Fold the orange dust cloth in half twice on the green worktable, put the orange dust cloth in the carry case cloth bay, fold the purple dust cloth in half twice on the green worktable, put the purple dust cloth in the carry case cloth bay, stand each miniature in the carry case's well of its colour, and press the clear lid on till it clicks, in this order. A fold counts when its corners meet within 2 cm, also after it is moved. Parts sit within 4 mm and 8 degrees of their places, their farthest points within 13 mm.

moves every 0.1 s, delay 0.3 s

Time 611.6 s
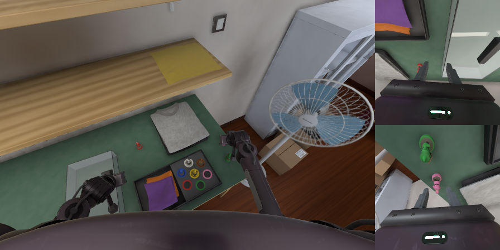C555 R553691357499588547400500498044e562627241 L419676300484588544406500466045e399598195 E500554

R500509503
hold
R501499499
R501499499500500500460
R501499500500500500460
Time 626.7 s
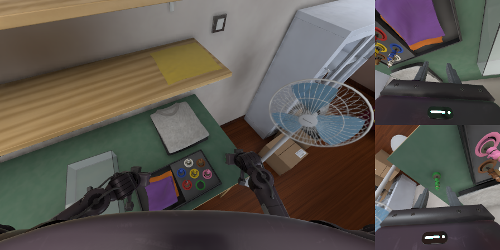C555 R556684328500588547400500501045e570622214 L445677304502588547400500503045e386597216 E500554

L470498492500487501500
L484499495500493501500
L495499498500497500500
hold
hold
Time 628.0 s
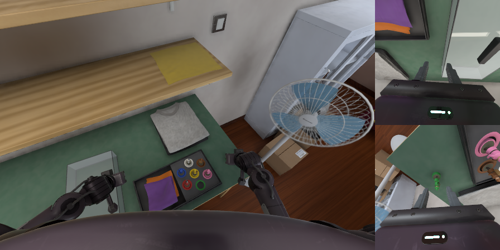C555 R556684328500588547400500501045e570622214 L419675300484588544406500466045e382587209 E500554

R501522509
R501528513
R501529513
R501524511
R501518508
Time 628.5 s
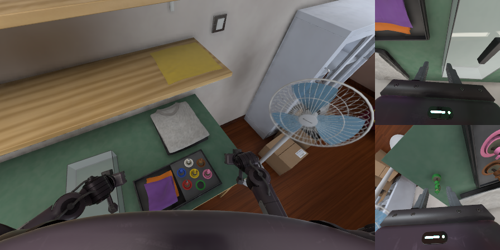C554 R557691331500588547400500501045e570623217 L419675300484588544406500466045e382587209 E500554

R500509503
R500502500
hold
R501500499500500500460
R501499499500500500460
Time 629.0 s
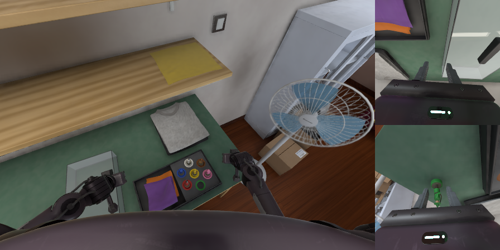C555 R557701335500588547400500501045e569625224 L419675299484588544406500466045e382587208 E500554

R500499499500500500460
R500500499500500500461
hold
hold
hold
hold
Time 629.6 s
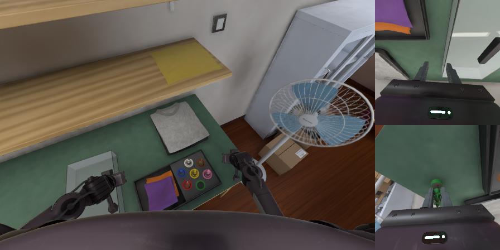C555 R557701336501588547400500501015e569625224 L419675300484588544406500466045e382587208 E500554

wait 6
R501487499
R501472499
R500457499
R499451498500499500500
R490455490500496500500
R479465481500494500500
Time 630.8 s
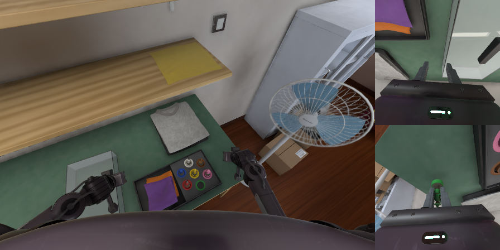C555 R557693335500588547400500501015e569625222 L419675299484588544406500466045e382587208 E500554

R469481472500490500500
R463494466500487500500
R459500463500485501500
R459501462500484501500
R459501462500483500500
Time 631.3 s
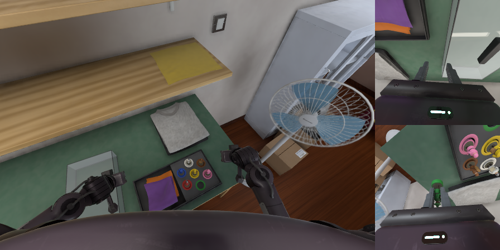C555 R544674324494588546401500486015e571622211 L419675300484588544406500466045e382587209 E500554

R459501463500482500500
R460504464500482501500
R464509467500483501500
R477523478500488500500
R491536490
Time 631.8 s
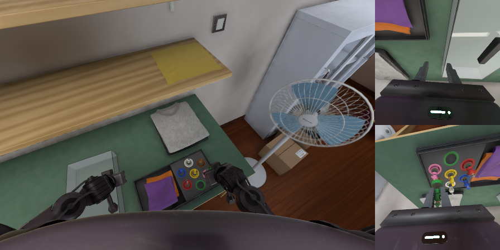C554 R523675306480588542409500458015e579617206 L419675300484588544406500466045e382587209 E500554

R498535497
R501527499
R501514499
R501504499
R501500499500499500500
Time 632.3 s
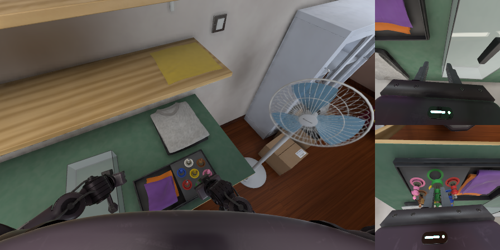C555 R514691298475588539416500446015e581617208 L419675300484588544406500466045e382587209 E500554

hold
hold
hold
hold
R503504499
